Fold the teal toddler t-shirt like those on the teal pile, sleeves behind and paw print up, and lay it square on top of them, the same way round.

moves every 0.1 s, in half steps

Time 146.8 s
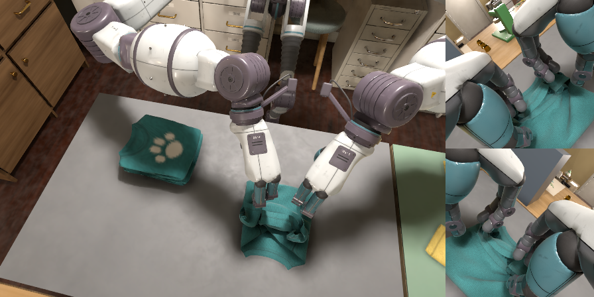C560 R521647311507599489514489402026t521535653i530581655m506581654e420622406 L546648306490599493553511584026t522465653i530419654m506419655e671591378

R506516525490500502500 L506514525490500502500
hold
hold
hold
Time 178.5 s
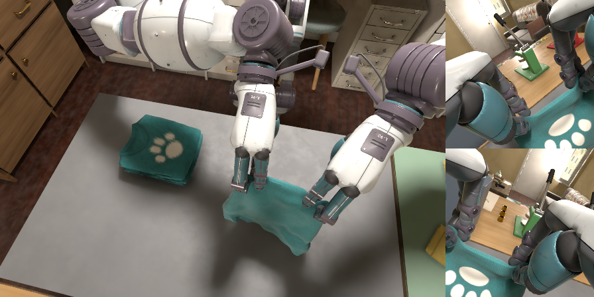C560 R514617302505594467469470410000t519550652i532566656m506574652e424610400 L541617291475595481549529582001t522451653i531432656m506427652e668586377

R484474502498494500500e484498512 L488472509498494500500
R484476504498492500500 L486474512498494500500
R481474509498492500500 L485476514498494500500
R480476511498492500500 L483476516498494500500t504467485
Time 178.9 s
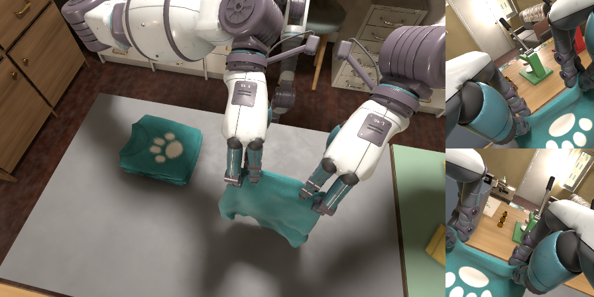C560 R511611303506594466474468409000t519550652i532566656m506574652e421609403 L538612293476595478545531584001t522451653i531432656m506427652e667583376

R480478511498492500500 L484476518498492500500
R480478513500492500500 L482478521498492500500
R479478515500492500500 L483478523498492500500
R477478516498492500500 L481480525498492499500
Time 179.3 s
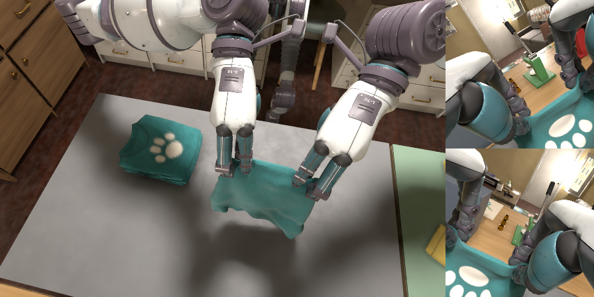C560 R507607306508593465479467408000t519550652i532566656m506574652e416608407 L534607298476594476540532586001t522451653i531432656m506427652e665581375

R475480516498492500500 L480482527500492498500e485478495
R476482518500490500500 L478482528500492500500e483474496
R476484518500490500500 L479484526498492500500e485480495
R484488512 L488490517498494500500e486490495
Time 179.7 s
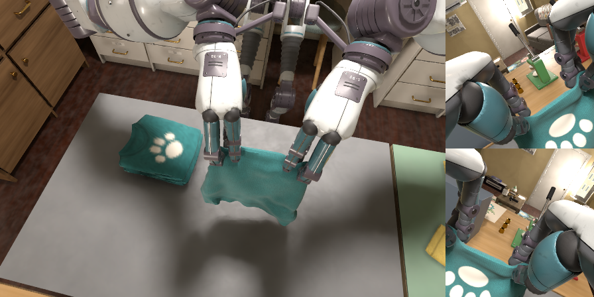C560 R502603310510593465486466407000t519550652i532566656m506574652e411607412 L530603303478594473534533588001t521451653i531432656m506427652e661577374

L496496507
hold
hold
hold
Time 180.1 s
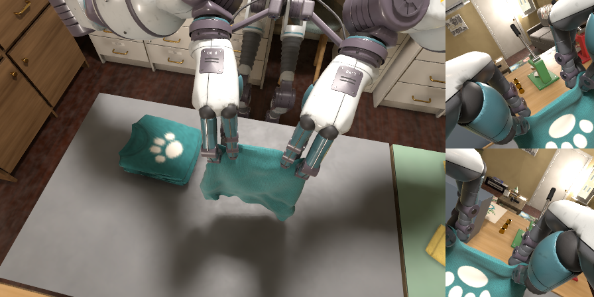C560 R501602310510593465486466407000t519550652i532566656m506574652e410607413 L529602304478594473533533588001t521451653i531432656m506427652e661576374

hold
hold
hold
hold
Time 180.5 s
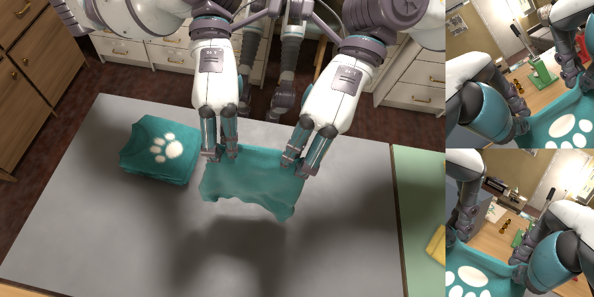C560 R501602310510593465486466407000t519550652i532566656m506574652e410607413 L529602304478594473533533588001t521451653i531432656m506427652e661576374

hold
hold
hold
hold
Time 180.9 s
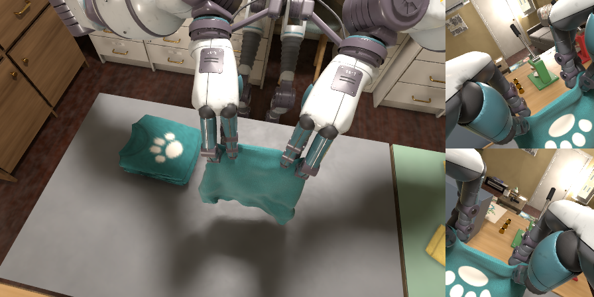C560 R501602310510593465486466407000t519550652i532566656m506574652e410607413 L529602304478594473533533588001t521451653i531432656m506427652e661576374

hold
hold
hold
hold
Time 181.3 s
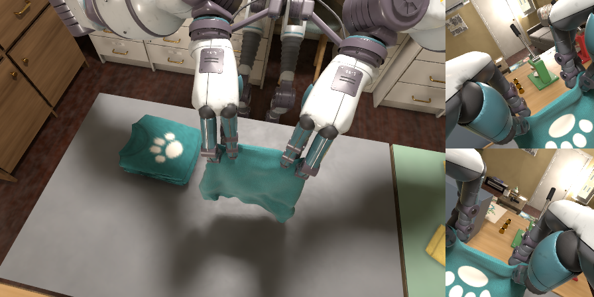C560 R501602310510593465486466407000t519550652i532566656m506574652e410607413 L529602304478594473533533588001t521451653i531432656m506427652e661576374

hold
hold
hold
hold
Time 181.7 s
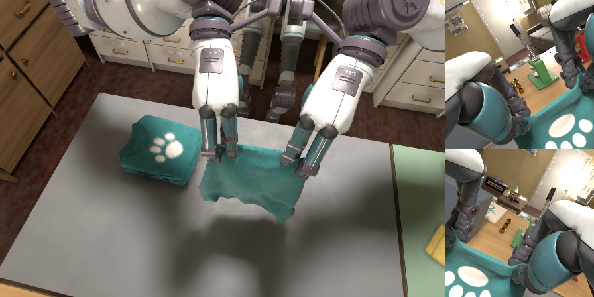C560 R501602310510593465486466407000t519550652i532566656m506574652e410607413 L529602304478594473533533588001t521451653i531432656m506427652e661576374

hold
hold
hold
hold
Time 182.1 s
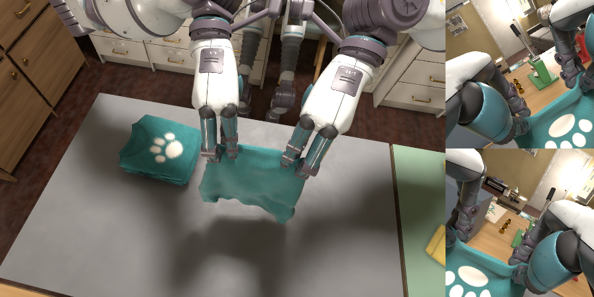C560 R501602310510593465486466407000t519550652i532566656m506574652e410607413 L529602304478594473533533588001t521451653i531432656m506427652e661576374

hold
hold
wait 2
B500499500
B500498501
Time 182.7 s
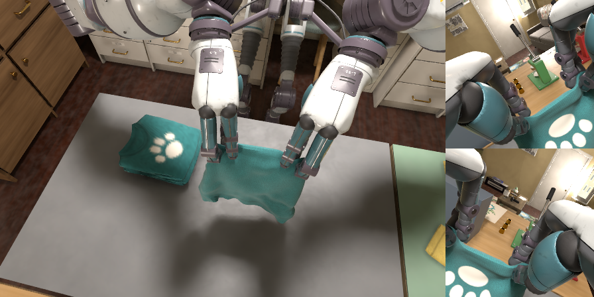C560 R501602310510593465486466407000t519550652i532566656m506574652e410607413 L529602304478594473533533588001t521451653i531432656m506427652e661576374

B500498502
B499497502
B499496503
B499495504
